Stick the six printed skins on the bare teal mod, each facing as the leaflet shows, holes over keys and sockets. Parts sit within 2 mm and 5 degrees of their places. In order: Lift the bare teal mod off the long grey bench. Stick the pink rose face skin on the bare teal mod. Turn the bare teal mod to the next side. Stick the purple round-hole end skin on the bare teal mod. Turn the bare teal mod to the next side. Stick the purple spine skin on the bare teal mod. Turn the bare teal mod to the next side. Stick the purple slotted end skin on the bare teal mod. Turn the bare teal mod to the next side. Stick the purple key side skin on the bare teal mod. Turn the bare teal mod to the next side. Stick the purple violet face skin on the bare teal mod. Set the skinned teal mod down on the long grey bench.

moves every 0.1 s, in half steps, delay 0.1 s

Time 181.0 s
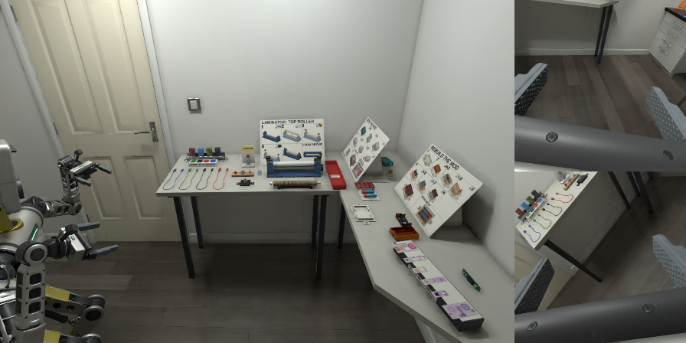C527 R365660452553537576569533436110e328704378 L307663566589523461459504409110e237718596

hold
R500498500 L500498500
R500490500e500490500 L500490500e500490500
R500480500e500480500 L500480500e500480500
R500472500e500472500 L500470500e501472498
R500464500e500464500 L500464500e500464500
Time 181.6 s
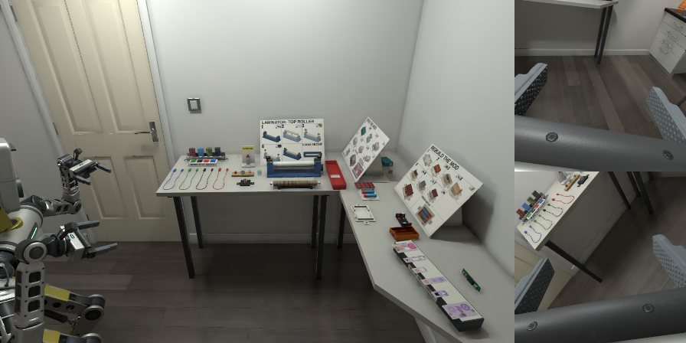C527 R365657452553537576569533436110e328700378 L307659566589523461459504409110e237714596

R500454500e501454498 L500454500e498454503
R500446500e504446498 L500448500e498446506
R500452500e503452500 L500452500e500452503
R500456500e500456500 L500456500e500456503
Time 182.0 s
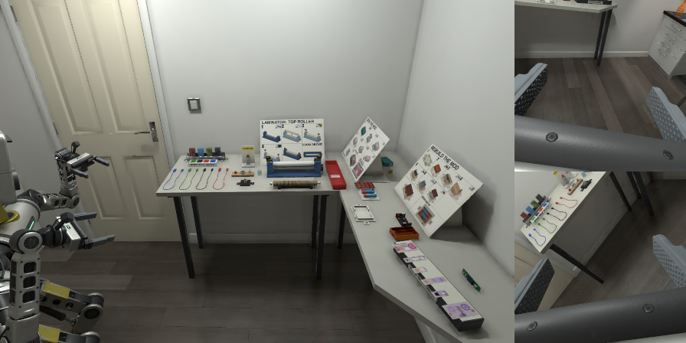C527 R365648452553537576569533436110e328692378 L307651566589523461459504409110e236706597

R500460500e500462500 L500460500e500460500
R500460500e500460500 L500460500e500460500
R500462500e500462500 L500462500e501462498
R500462500e500462500 L500462500e501462498
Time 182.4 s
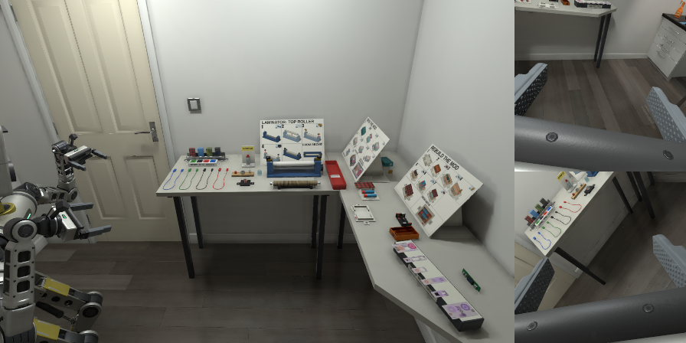C527 R365639452553537576569533436110e328683378 L307642566589523461459504409110e236697597

R500462500e499464502 L500462500e501464498
R500460500e500460500 L500458500e500460500
R500460500e498460499 L500460500e500460500
R500460500e498460499 L500462500e498462499
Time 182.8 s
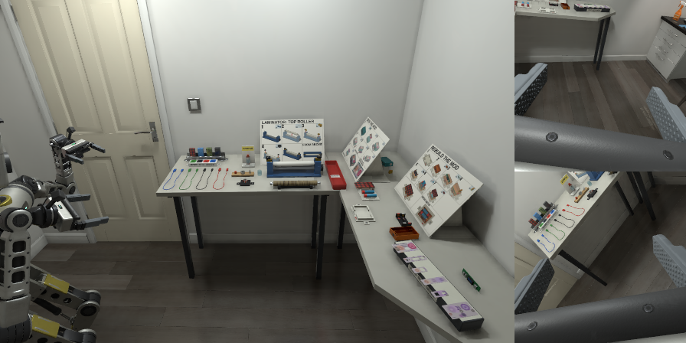C527 R365630452553537576569533436110e328672378 L307632566589523461459504409110e237686597

R500460500e500460500 L500460500e500460500
R500460500e500460500 L500458500e500460500
R500458500e500460500 L500458500e500458500
R500458500e500458500 L500458500e500458500
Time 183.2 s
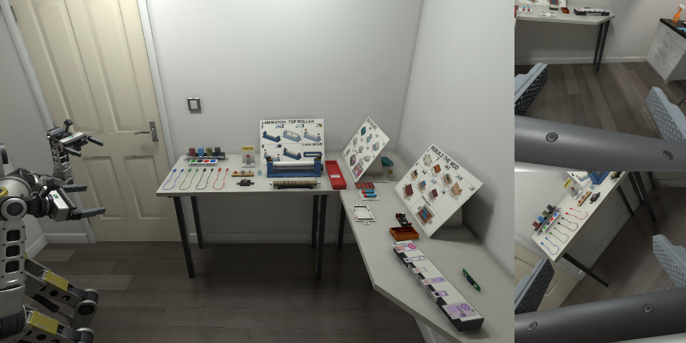C527 R365622452553537576569533436110e328665378 L307624566589523461459504409110e237680597

R500458500e500458500 L500458500e500460500
R500458500e500458500 L500458500e500458500
R500460500e500460500 L500460500e501460498
R500462500e500462500 L500462500e501462498
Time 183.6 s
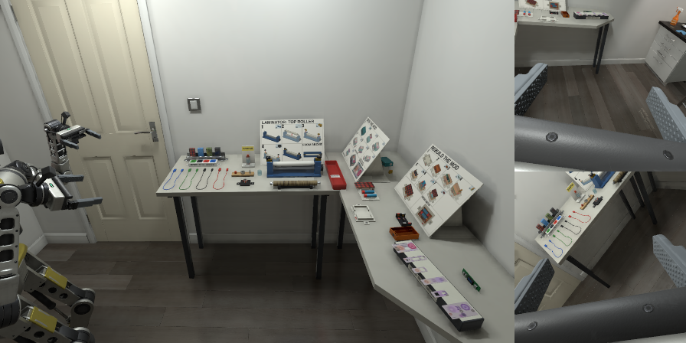C527 R365613452553537576569533436110e328656378 L307615566589523461459504409110e237671597

R500460500e500460500 L500460500e500460500
R500458500e500460500 L500460500e500458500
R500460500e500462500 L500460500e500462497
R500468500e496468502 L500468500e500468493
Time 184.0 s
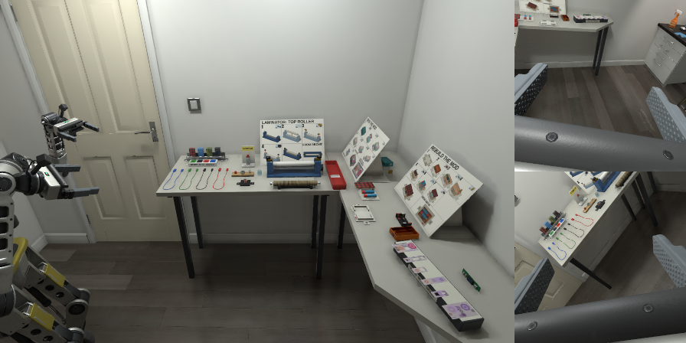C527 R365604452553537576569533436110e328648378 L307607566589523461459504409110e237662597

R500478500e494476501 L500476500e500478493
R500486500 L500486500e501488496
hold
hold
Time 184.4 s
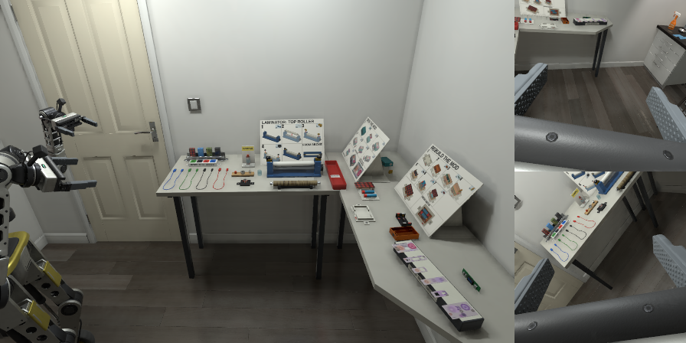C527 R365599452553537576569533436110e327643378 L307601566589523461459504409110e237657595

hold
hold
hold
L500500500 B504500499
B509500497
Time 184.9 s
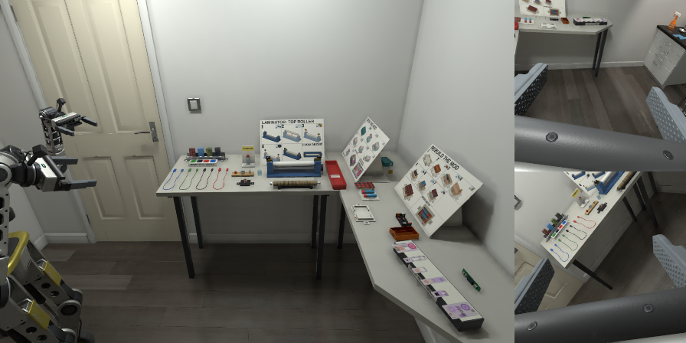C527 R365599452553537576569533436110e328642378 L307601566589523461459504409110e237657595

B514500496
B519500495
B524500493
B528500491
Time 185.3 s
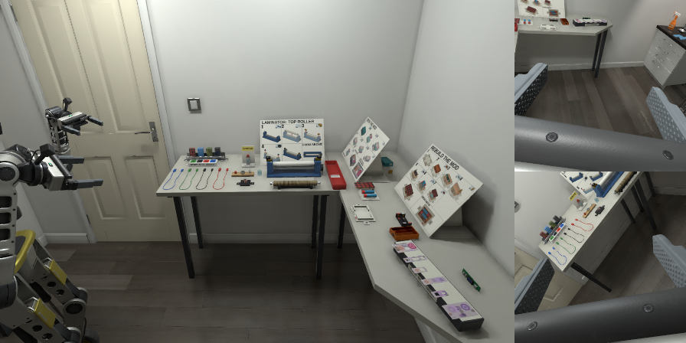C527 R371599453554537576569533435110e332642379 L314601567589523460458504409110e243657597

B533500490
B538499489
B542499487
B546499486
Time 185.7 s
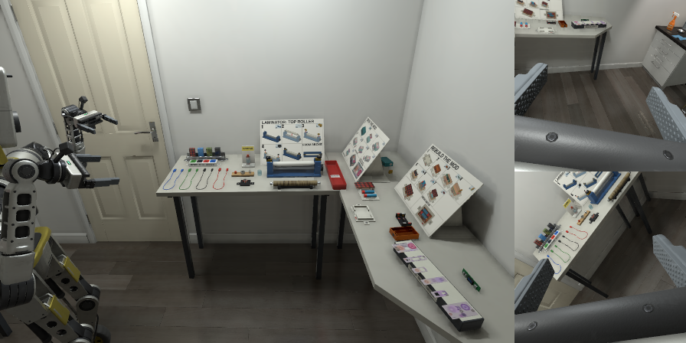C527 R384599454556537574567533433110e342642381 L331601570587523457455504411110e260657602

B550500485
B554499484
B558499483
B561499482
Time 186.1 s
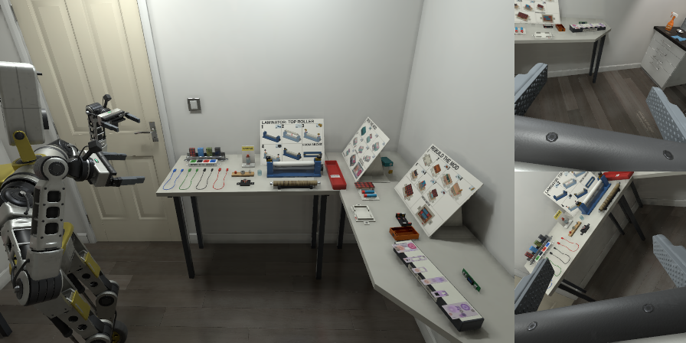C527 R407599454560537571563533429110e362642384 L360601573585523453451504413110e293657610

B564499481
B566499480
B568499479
B571499479
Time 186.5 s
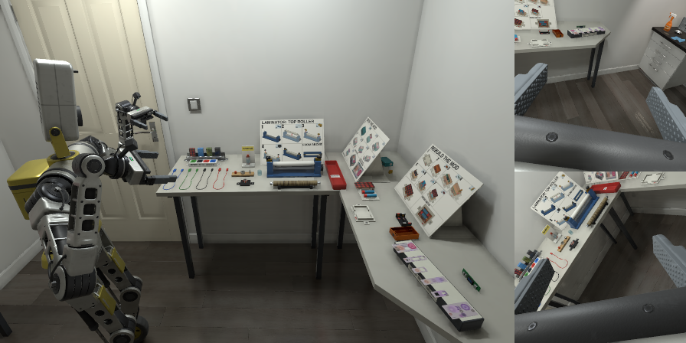C527 R432599454564537567559533426110e383642386 L392601575582523448445504416110e328657616

B573498479
L503500500 B574498478
B575498477
B575499477
